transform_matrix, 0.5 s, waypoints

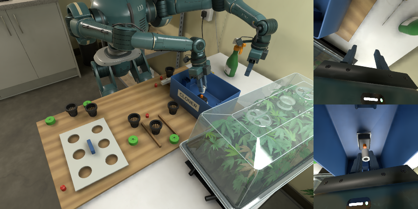R 505 175 107, 32 11 -94, -29 96 1, 21. L 566 399 165, -2 0 -100, -47 88 1, 52. Base. Camera 1003 -400 681, -61 39 -68, 53 85 1
right matrix: -0.901 -0.294 0.320 0.505 -0.275 0.956 0.106 0.175 -0.337 0.008 -0.942 0.107; gripper: 0.021
left matrix: -0.881 -0.473 -0.022 0.566 -0.473 0.881 0.004 0.399 0.018 0.014 -1.000 0.165; gripper: 0.052
base: 0.000 0.000 0.000

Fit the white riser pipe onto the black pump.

right matrix: -0.898 -0.295 0.328 0.509 -0.271 0.956 0.116 0.175 -0.347 0.015 -0.938 0.084; gripper: 0.000
left matrix: -0.881 -0.473 -0.022 0.566 -0.473 0.881 0.004 0.399 0.018 0.014 -1.000 0.164
